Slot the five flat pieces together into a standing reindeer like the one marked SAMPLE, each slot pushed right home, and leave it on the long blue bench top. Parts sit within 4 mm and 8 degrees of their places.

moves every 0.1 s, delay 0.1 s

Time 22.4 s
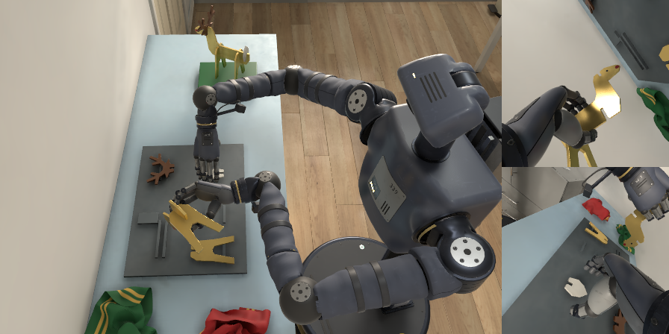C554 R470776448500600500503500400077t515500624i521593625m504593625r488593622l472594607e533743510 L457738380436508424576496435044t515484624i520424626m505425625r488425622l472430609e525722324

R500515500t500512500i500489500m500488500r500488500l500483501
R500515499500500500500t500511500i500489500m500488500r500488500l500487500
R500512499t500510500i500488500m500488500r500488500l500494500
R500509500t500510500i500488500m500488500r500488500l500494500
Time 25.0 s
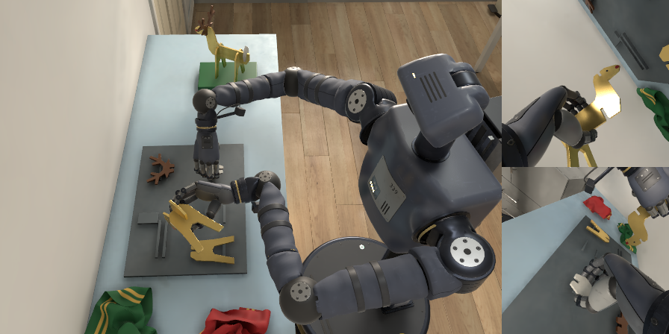C554 R469776447500600500503500400033t515520624i522570626m504567625r488562622l472564609e532743509 L457738380436508424576496435044t515484624i520424626m505425625r488425622l472430609e525722324

R482462467501511500500
R480464464501512500500
R480465463502512501500
R480465463502512501500
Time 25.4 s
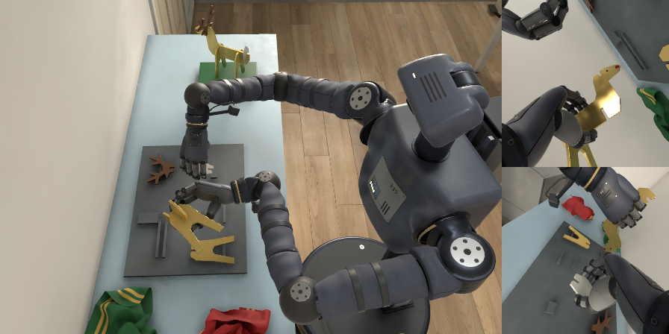C554 R462760434500600502488502401033t515520624i522570626m504567625r488562622l472564609e521741500 L457738380436508424576496435044t515484624i520424626m505425625r488425622l472430609e525722324

R480465462501512500500 Lt499473494r501504499
R480465462501512500500
R480465462501513501500
R480465463501513501500
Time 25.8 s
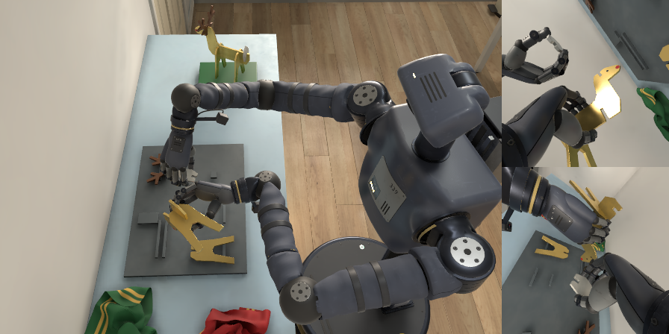C554 R453744418501600504470505405033t515520624i522570626m504567625r488562622l472564609e508735485 L457738380436508424576496435044t515484624i520424626m505425625r488425622l472430609e525722324

R480465463501512500500
R481466463501512500500
R482467462502512500500
R488471465501510501500
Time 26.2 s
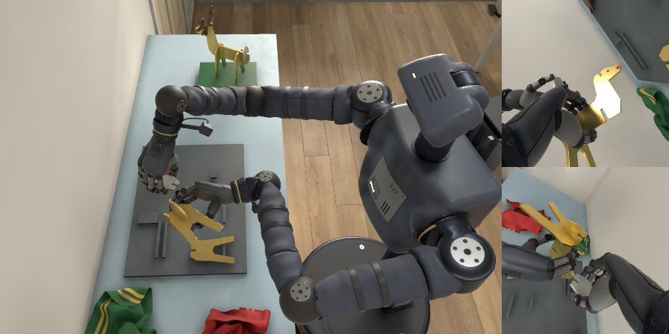C554 R445729402503600506452506412033t515520624i522570626m504567625r488562622l472564609e498724468 L457738380436508424576496435044t514484624i520425626m505425625r488425622l472430609e525722324

R495477469501508501500 Lt501473494
R504488478
R510496486
R508500494
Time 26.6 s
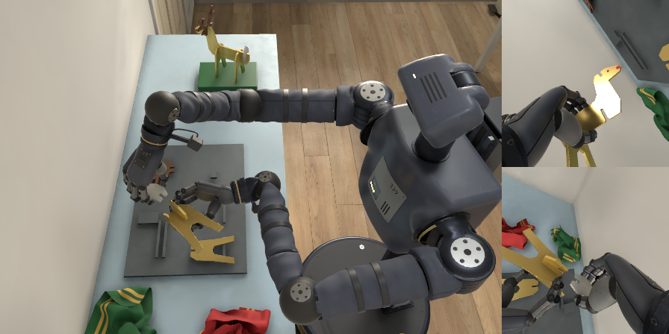C554 R442720388503600508442508419033t515520624i522570626m504567625r488562622l472564609e495715455 L457738380436508424576496436044t514484624i520425626m505425625r488425622l472430609e525722324

hold
hold
Lt502473494r500503499
hold
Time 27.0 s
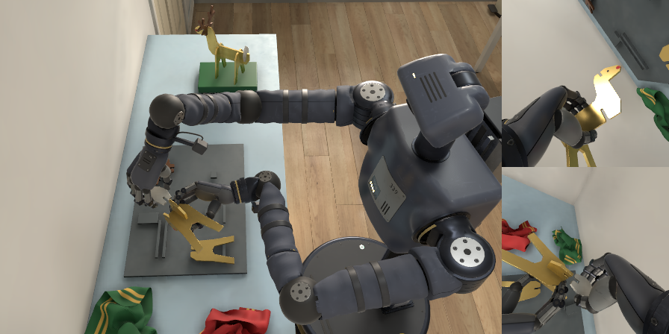C554 R444720387503600507442508419033t515520624i522570626m504567625r488562622l472564609e495715454 L457738380436508424576496435044t514484624i520425626m505425625r488425622l472430609e525722324

hold
R500500500500501500500
hold
hold
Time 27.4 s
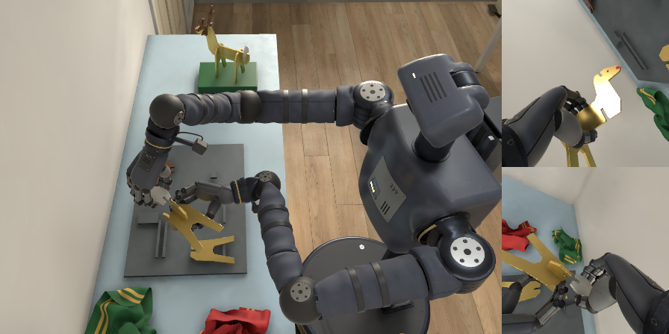C554 R444720387503600507442508419033t515520624i522570626m504567625r488562622l472564609e495716454 L457738380436508424576496435044t515484624i520425626m505425625r488425621l472430609e525722324

R501499500499499500500
R501499500498499500500
R503500500
R505500498
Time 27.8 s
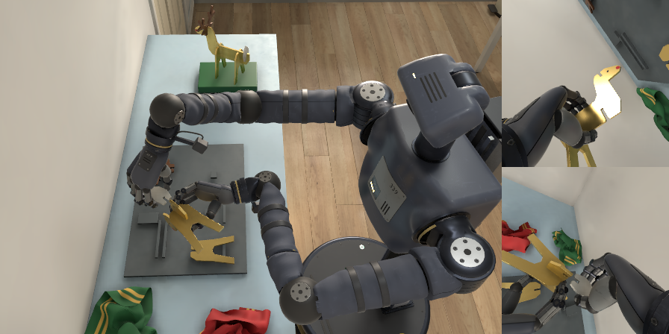C554 R444720387503600506442506418033t515520624i522570626m504567625r488562622l472564609e495716455 L457738380436508424576496435044t515484624i520425626m505425625r488425621l472430609e525722324

R506500495
R507500493
R508500493
R508500494
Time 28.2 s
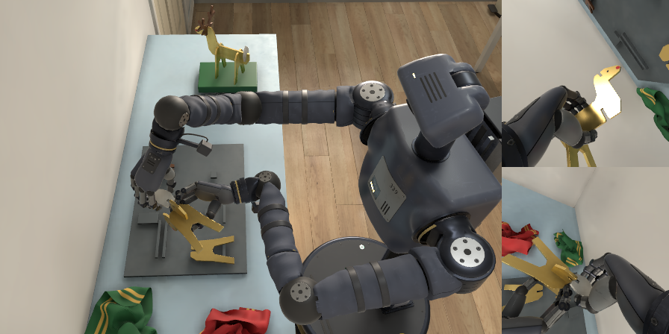C554 R447720385503600506443506418033t515520624i522570626m504567625r488562622l472564609e495717454 L457738380436508424576496435044t515484624i520425626m505425625r488425621l472430609e525722324

R507499495
R507499495
R505500496
hold
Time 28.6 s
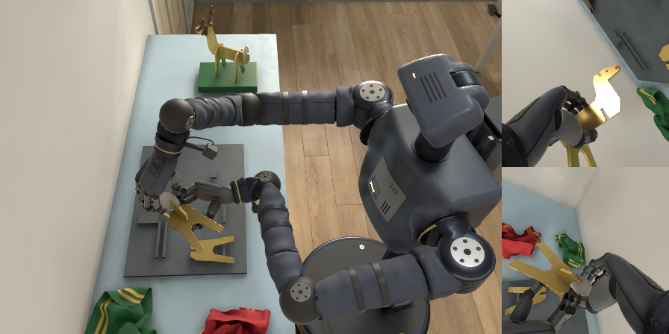C554 R450720382503600506442506418033t515520624i522570626m504567625r488562622l472564609e495717454 L457738380436508424576496435044t516484624i520425626m505425625r488425621l472430609e525722324

hold
hold
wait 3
R503499498
R505500496
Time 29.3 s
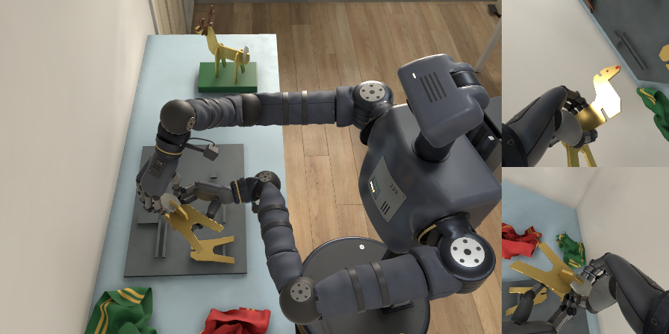C554 R450720382503600506442506418033t515520624i522570626m504567625r488562622l472564609e495717453 L457738380436508424576496435044t516484624i520425626m505425625r488425621l472430609e525722324

R505500496
R503500497
hold
hold
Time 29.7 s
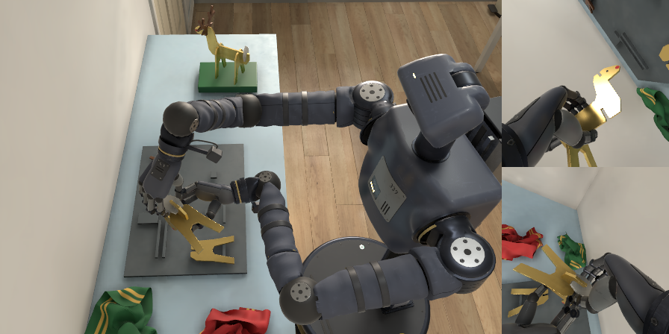C554 R452720381503600506442506418033t515520624i522570626m504567625r488562622l472564609e495718453 L457738380436508424576496435044t516484624i520425626m505425625r488425621l472430609e525722324

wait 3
R501499500t501503500i500498500m500499500
R501498500t500501500i500499500m500499500
Rt500498500i500501500m500502500r500502500l500502500
Rt500497500i500503500m500503500r500503500l500503500
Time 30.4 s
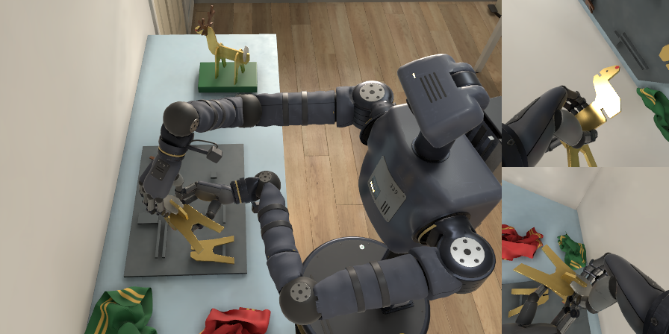C554 R452719381503600506442506418034t515519625i522570626m504567626r488562622l472564609e495718453 L457738380436508424576496435044t516484624i520425626m505425625r488425621l472430609e525722324

Rt500496500i500504500m500505500r500505500l500505500
Rt500493500i500509500m500510500r500511500l500512500
Rt500487500i500515500m500517500r500518500l498522500
R500499500t500480499i500521499m500520500r500525501l499525498 L500500499
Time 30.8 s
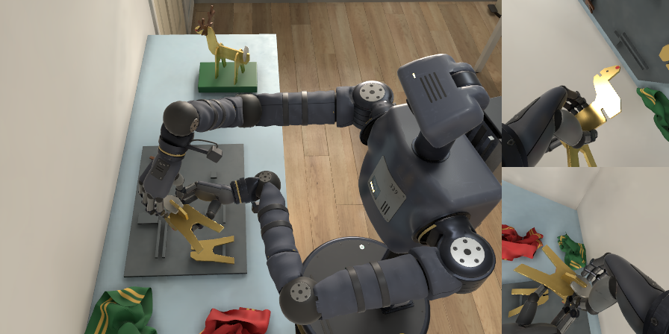C554 R452719381503600506443506418041t515516625i522573626m504571626r488566622l472568609e495718453 L457738380436508424576496435044t516484624i520425626m505425625r488425621l472430609e525722324

R500495499t500483499i499519499m500520499r500520501l500520496 L499500495501499499500
R500489499r500517499l502511496 L498502488503498498500m499507499r499502500
R500477499t500496500l501505498 L496504476506496496500
R501470501i500501500 L494506464509494495500e506502477
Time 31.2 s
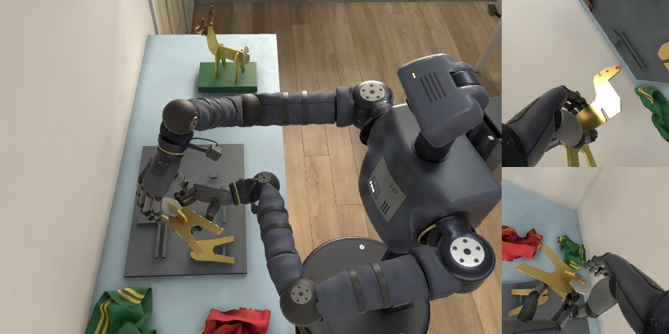C554 R452717381503600506443506418086t515496624i521598625m504596625r487594623l472597606e495716452 L457738377437510423577496436044t516484624i520425626m504425625r488425621l472430609e526723323

R504485514499501501500 L492507455512493493500e509502470
R508508529 L491507452515492492500e511503469
R509526537499502500500 L489505456518492490500
R509535537e510529541 L488500462521492489500
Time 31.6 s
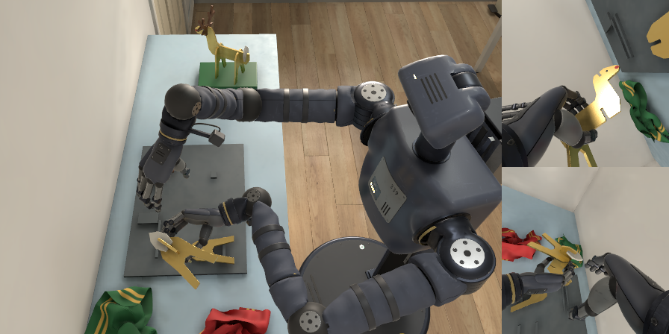C554 R454712386502600505442505419089t515494624i521599625m504598625r487599622l472599605e495715456 L454742359447530421583499444044t516484624i520425626m503425626r487425621l472430609e530724310

R510541531499499500500 L489494469524492488500
R512543523498496500500 L490490476526493488500
R514545513498491500500 L490487485526494488500
R514546503499487500500 L490486489526495488500
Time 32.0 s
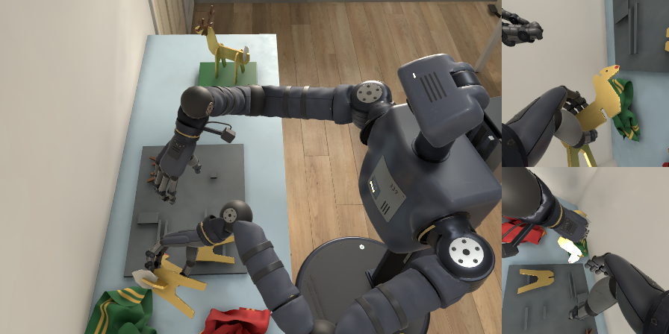C554 R458729400501600502443503418089t515494624i521599625m504598625r487599622l472599605e501729473 L450742346464564432589501454044t516484624i520425626m503425626r487425621l472430609e533724302

R513544491499483500500 L491485493527495489500
R512541481499480500500 L491484494527495490500
R512538474499479500500 L492485495527496491500
R512536472499479500500 L492486495525496492500
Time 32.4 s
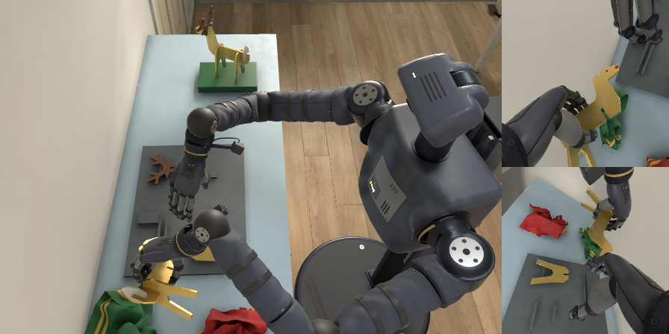C554 R464748397500600501464501407089t515494624i521599625m504598625r487599622l472599605e506740476 L446737343482591462592502462044t515484624i520425626m503425626r487425622l472430609e533722303

R511535472499479500500 L494489496520497494500
R510536473499480500500 L495492497515498495500
R508535480499485500500 L497495498509499497500
R505532488499491500500 L499497499504499499500
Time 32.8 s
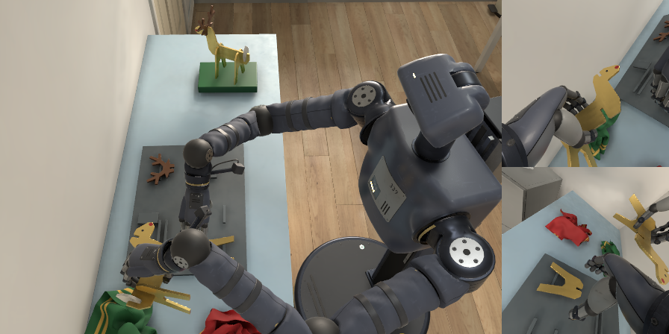C554 R468763385500600500495500400089t515494624i521599625m504598625r487599622l472599605e507747469 L444732343493599492594504467044t515484624i520425626m503425626r487425622l472430609e532721304

R502525495 Lt500473494i501516496m501508498r501503500
R501518499500499500500
R501509500
hold
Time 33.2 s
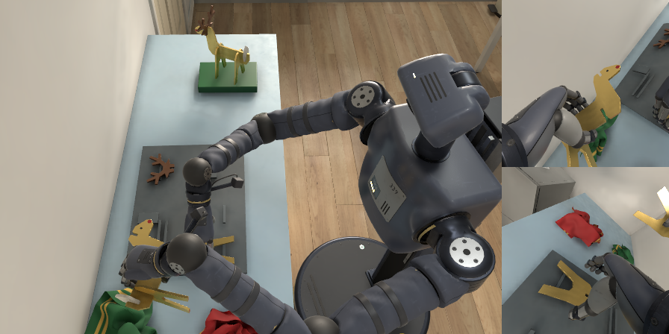C554 R470775381501600499504499400089t515494624i521599625m504598625r487599622l472599605e509752466 L443732343494600496595504468044t515484624i521425625m504425626r488425622l472430609e532721304

hold
hold
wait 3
R499505500t500506500i500495500m500494500r500495500l500496502
R499511500
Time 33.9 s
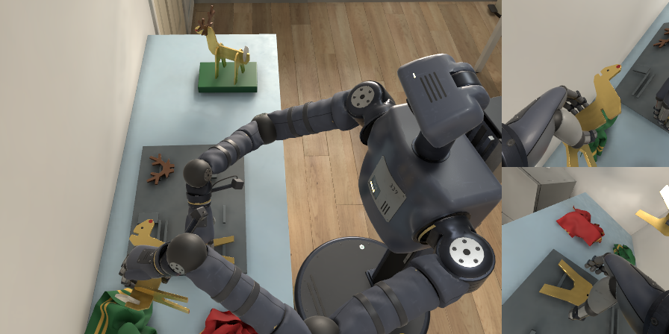C554 R470776381501600499504499400089t515494624i521599625m504598625r487599622l472599605e509752466 L443732342494600495595504468044t514484624i522425625m504425626r488425622l472430609e532721304

R500515500t500505500i500495500m500494501r500495500l500496502
R500515500t500505500i500495500m500494501r500495500l500496502 Lt502472494i499515497
R500512500t500505500i500495500m500495500r500495500l500496502
R501508500t500505500i500495500m500495500r500495500l501496501
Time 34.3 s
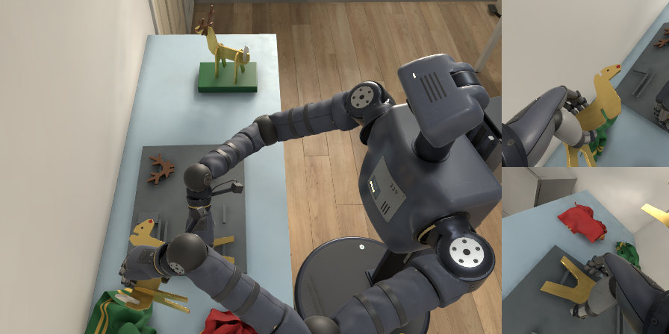C554 R469781381501600499504499400076t515501624i521592625m504591625r488593621l472594608e510754467 L443732342494600495595504468044t514484624i522425625m504425626r488425622l472430609e532721304

R501504500t500505500i500495500m500495500r500495500l501496501
Rt500505500i500495500m500495500r500495500l500496500
Rt500505500i500495500m500495500r500495500
Rt500499500i500495500m500495500r500495500l499501499
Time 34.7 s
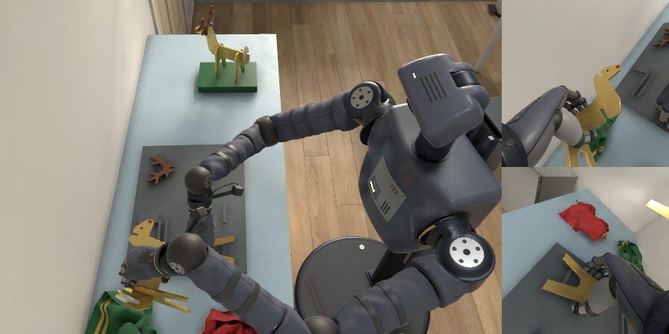C554 R469784381501600499504499400063t515507624i521586625m504585625r488586621l474585610e511755467 L443732342494600495595504468044t515484624i521425625m504425626r488425622l472430609e532721304

Rt500503500i500498500m500499500r500495500l499498498 Lt503472494
Rt500506500r500496500
Rt500508500r500497500l499497498
Rt500507500r500499500
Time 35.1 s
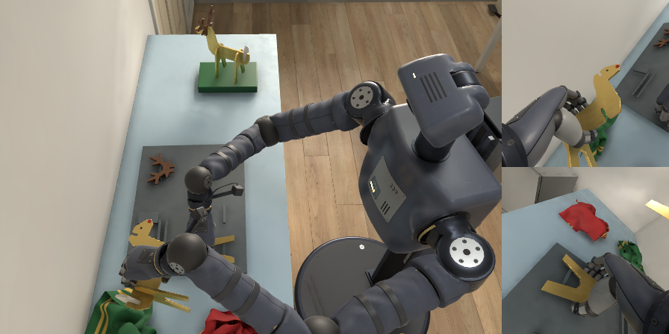C554 R469784381501600499504499400062t515506624i521584625m504583626r488581621l473581610e511755467 L443732342494600495595504468044t516484624i521425625m504425626r488425622l472430609e532721304

Rt500506500i500498500
hold
hold
R500492500
R501482500499501501500
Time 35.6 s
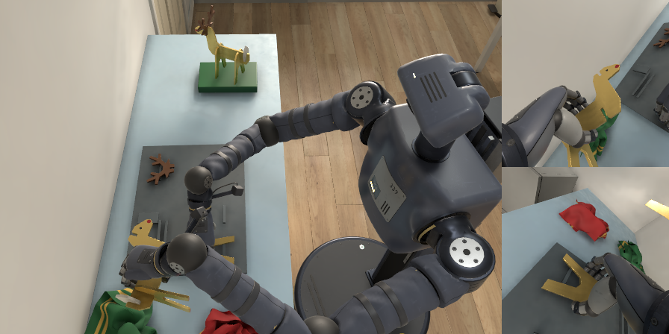C554 R470783382501600500504499400062t516507624i521585625m504584625r487582622l472580609e511755467 L443732343494600495595504468044t516484624i521425625m504425626r488425622l472430609e532721304

R505471500496501501500 L501499500501500500500
R511464500493502500500 L502500502502500499500
R520462499487503500500 L506502507505500498500
R528465498481504500500 L511504513509500497500e503507496
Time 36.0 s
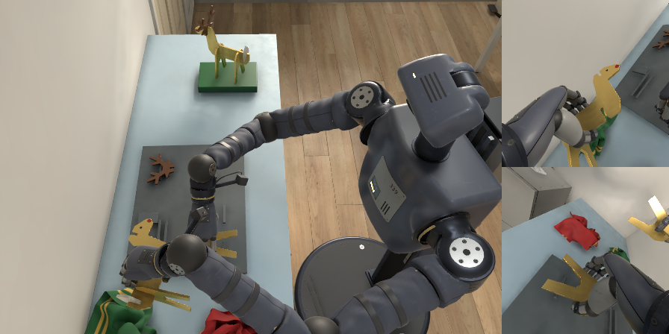C554 R473770381500600491501491400062t516507624i521585625m504584625r487582622l472580609e510753469 L444732343495600498595504468044t516484624i521425625m504425626r488425622l472430609e532721304

R531468498478506500500t499505500m500498500r500499500 L518507520514499495500
R532469498477506501500 L523509525518499494500
R530468497477506502500 L526511528521498493500
R528467496477506502500 L527511529522498493500
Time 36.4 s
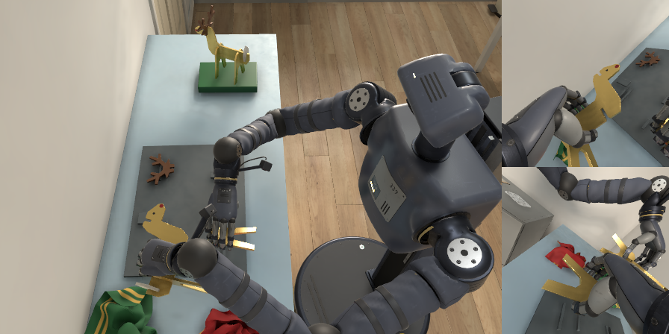C554 R486756379496592460494460409062t515507624i521585625m504583626r487582622l472580609e519760479 L452735353502598520595504470044t516484624i521425625m504425626r488425622l472430609e534727302

R526467496476505502500 L526512530523499493500
R522468497477505503500 L525512529522499493500
R513471498480505503500 L522511525519499494500
R504477499484504502500 L518508520515499495500
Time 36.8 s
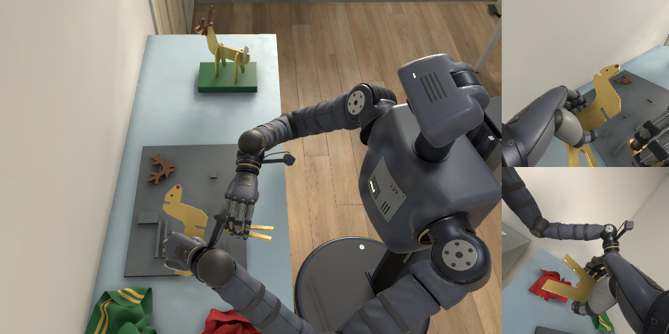C554 R496741377488573432489431428062t515507624i521585625m504583626r487582622l472580609e531768483 L464740367511586551596503474044t516484624i521425625m504425626r488425622l472430609e540742302

R494488501491502501500 L513506514511499496500
R488496502 L508504509507500498500
R491500502
hold
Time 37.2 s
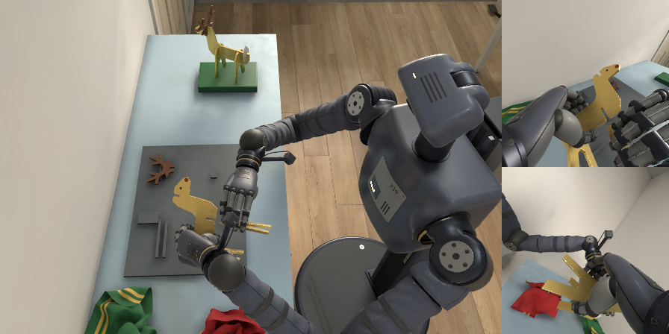C554 R493736377485565425488424436062t515507624i521585625m504583626r487582622l472580609e534770483 L469742373514577563597503475044t516484624i521425625m504425626r488425622l472430609e544750303

R500500500
hold
hold
hold
hold
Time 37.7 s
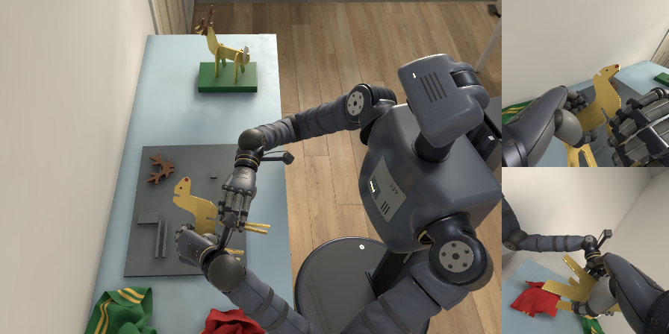C554 R493736377485565425488424436062t515507624i521585625m504583626r487582622l472580609e534770483 L469742373514577563597503475044t516484624i521425625m504425626r488425622l472430609e544751303

R498499500500501500500
R495499501500502500500
R491500502 Lt501473494i499516497r500504499
R488500503
R487500503
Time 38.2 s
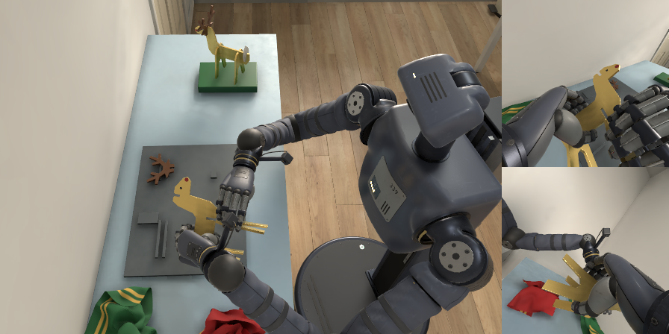C554 R491736377484565425487424437062t515507624i521585625m504583626r487582622l472580609e533770483 L469742373514577562597503475044t516484624i521425625m504425626r488425622l472430609e544751303

R487500503
R487500503
R488499503
R493499502
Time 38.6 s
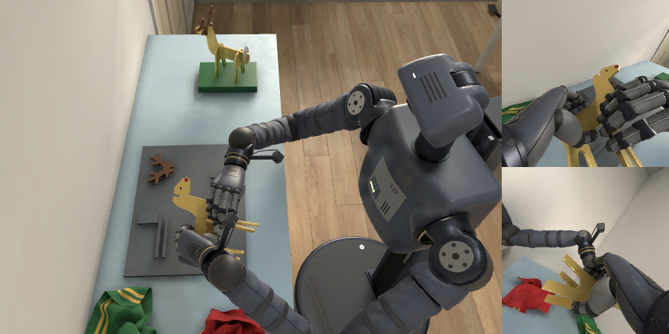C554 R485736378484565425487424437062t515507624i521585625m504583626r487582622l472580609e531769482 L469742373514577562597503475044t516484624i521425625m504425626r488426622l472430609e544751303

hold
hold
hold
Rt498505500
hold
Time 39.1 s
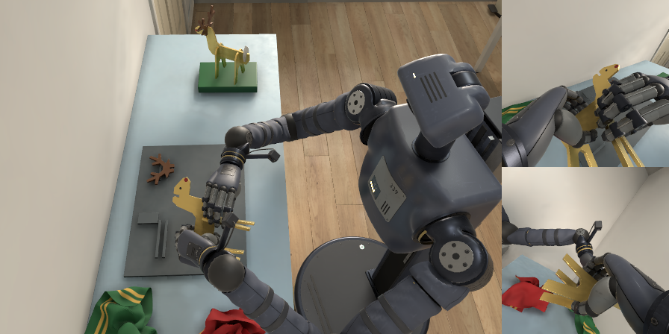C554 R483735379484565425487424437062t515507624i521585625m504583626r487582622l472580609e531768482 L469742373514577563597503475044t516484624i521425625m504425626r488426622l472430609e544751303

Lt500473494
hold
hold
R496500501
R492500502
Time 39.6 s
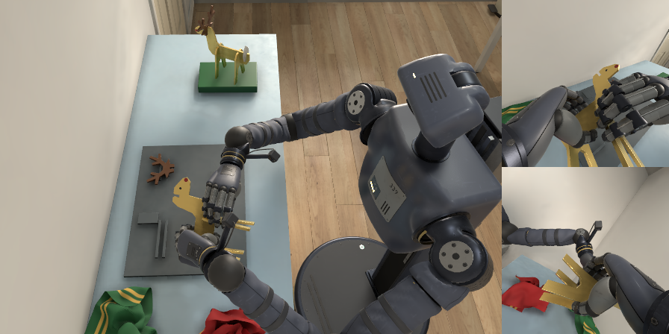C554 R483736379484565425487424437062t514507624i521584625m504583626r487582622l472580609e531768482 L469742373514577563597503475044t516484624i521425625m504425626r488426622l472430609e544751303

R491500502
R492500501
R494499501
R496499501
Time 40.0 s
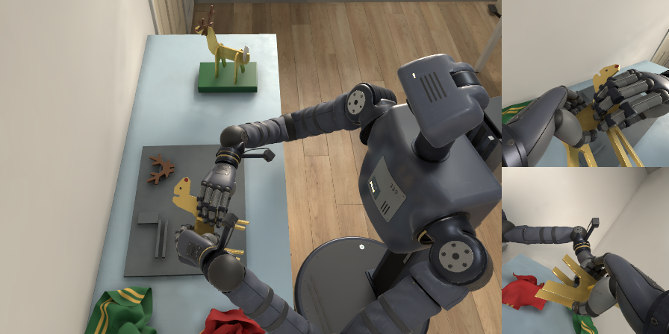C554 R479736380484565425487424437062t514507624i521584625m504583626r487582622l472580609e529768481 L469742373514577562597503475044t515484624i521425625m504425626r488426622l472430609e544751303

Rt500506500m501499499
hold
hold
hold
hold
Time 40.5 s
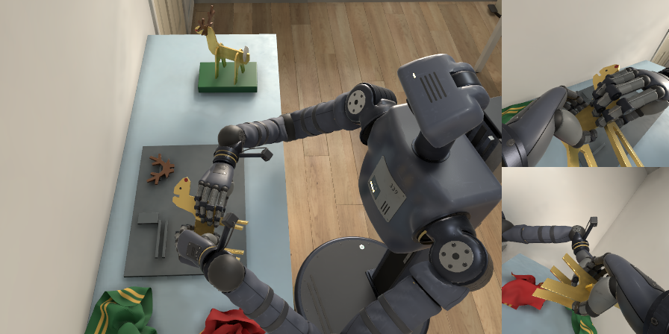C554 R478736380484565425487424437061t514507624i521585625m504583625r487581622l472580609e529767481 L469742373514577562597503475044t515484624i521425625m504425626r488426622l472430609e544751303

Rt501503500i500499500
R500500501t500499500i500499500m500500501r500499500
Rt500498500i500502500m500502500r500502500l500502500
R501499501t500497500i500503500m500503500r500503500l500503500
R502495505t500497500i500505500m500505500r500505500l500505500
R503490512t500493500i500508500m500509500r500512500l500510499
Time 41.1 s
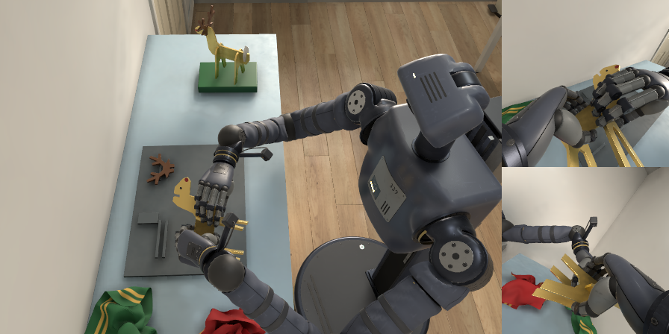C554 R478735380484565425487424437065t514505624i521586625m504585625r487583622l472582609e529767481 L469742373514577562597503475044t515484624i521425625m504425626r488425622l472430609e544751303

R505483523t500493500i500508500m500509500r500512500l501512498
R506479533502501501500i500506500m500507500
R504488542507502502500 L501499501
R502502548512502503500l500502499
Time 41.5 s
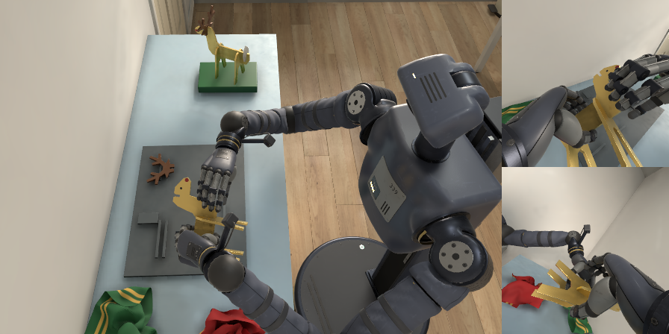C554 R480729390483565426487424436082t514498624i521595625m504595625r487595622l473595607e530764489 L469742373514577562597503475044t515484624i521425625m504425626r488425622l472430609e544751303

R500513549514502504500l499502499
R498518547515502504500 L500500500
R494520545516501504500
R489522544517500504500
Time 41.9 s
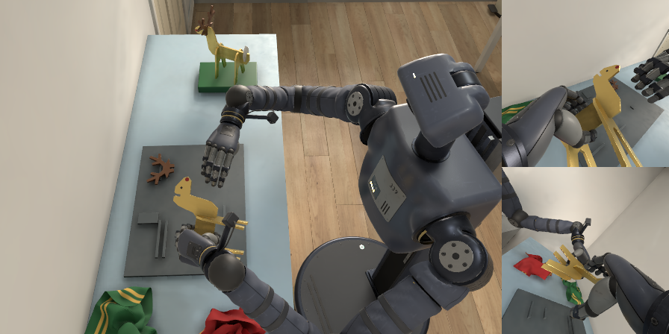C554 R480733411476577441489437423084t514497624i521596625m504596625r487596622l473595607e538756504 L469742373514577562597503475044t515484624i521425625m504425626r488425622l472430609e544751303

R482524541517498503500
R475524538516497500500
R468524534515496498500
R463523529514496496500
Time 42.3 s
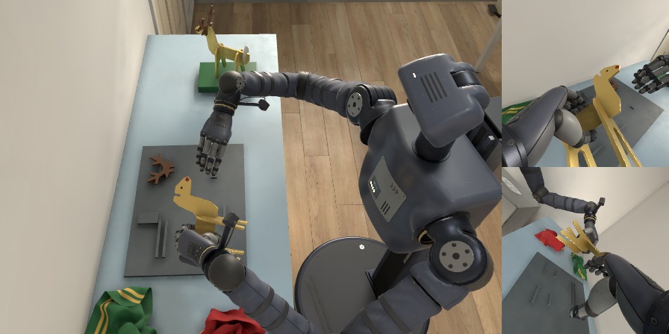C554 R472744430474588460493457410084t514497624i521596625m504596625r487596622l473594607e540749511 L469742373514577562597503475044t515484624i521425625m504425626r488425622l472430609e544751303

R459522525513495495500
R456522522513495494500
R454522519513496493500
R454522517512496492500
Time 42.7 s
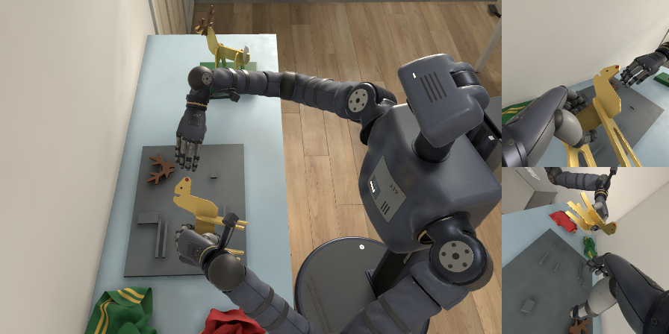C554 R455754442484596477497476403084t514497624i521596625m504596625r487596622l473594607e527744504 L469742373514577562597503475044t515484624i521425625m504425626r488425622l472430609e544751303

R457521515511496493500 Lt499473494m501509497
R460521514510497494500
R466523512509498495500
R474526509508499496500
